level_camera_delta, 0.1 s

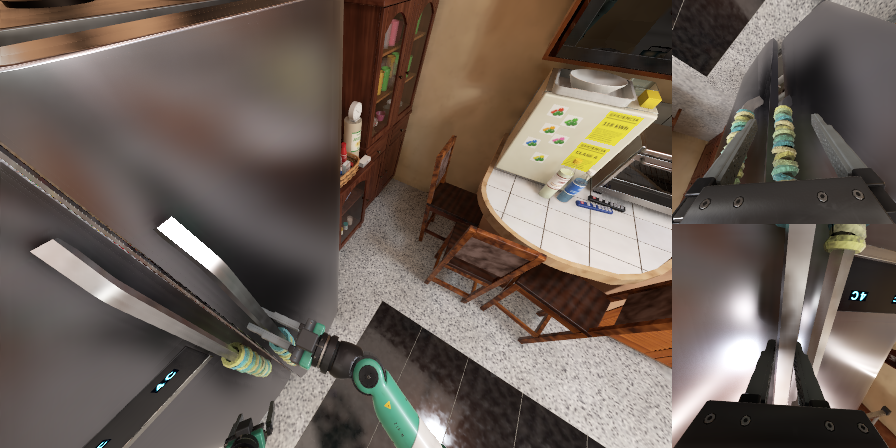R -165 498 141, -92 -6 38, -38 0 -93, 24. L -231 850 -18, -15 88 45, -95 0 -32, 80. Base. Camera 1835, 0 78 63, 100 0 0

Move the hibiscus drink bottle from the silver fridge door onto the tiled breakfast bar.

R553502485500497498495 L500500500500500500500 B500500500
